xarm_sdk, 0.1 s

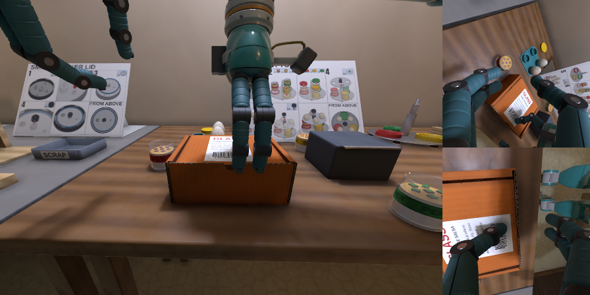R 412 -24 93, -18 1 -98, -98 -1 18, 56, tips 0 -22 145, 12 50 147, -12 51 147. L 431 160 209, 71 0 -70, 61 -50 62, 42, tips 0 30 146, 12 -29 146, -12 -29 146. Base. Head 2 21. Camera 200 3 177, 93 3 -36, 3 -100 0
right.set_servo_cartesian([412.0, -24.1, 93.3, 169.8, 0.4, -89.6])
right.set_gripper_position(375)
right.move_thumb(0.0, -22.2, 145.4)
right.move_index(11.5, 50.3, 146.8)
right.move_middle(-11.5, 50.7, 146.9)
left.set_servo_cartesian([431.3, 160.3, 209.0, 138.4, -20.8, 68.1])
left.set_gripper_position(282)
left.move_thumb(0.0, 30.0, 145.9)
left.move_index(11.5, -28.9, 146.2)
left.move_middle(-11.5, -28.8, 146.3)
base.move(0.0, 0.0, 0.0)
head.move(1.6, 21.0)

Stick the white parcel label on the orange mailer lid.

right.set_servo_cartesian([410.2, -24.9, 95.4, 169.0, 0.3, -89.6])
right.set_gripper_position(406)
right.move_thumb(0.0, -36.1, 145.7)
right.move_index(11.5, 47.4, 146.8)
right.move_middle(-11.5, 47.9, 146.9)
left.set_servo_cartesian([431.5, 160.3, 209.5, 138.5, -20.8, 68.1])
left.set_gripper_position(301)
left.move_thumb(0.0, 34.0, 145.4)
left.move_index(11.5, -33.0, 146.2)
left.move_middle(-11.5, -32.8, 146.4)
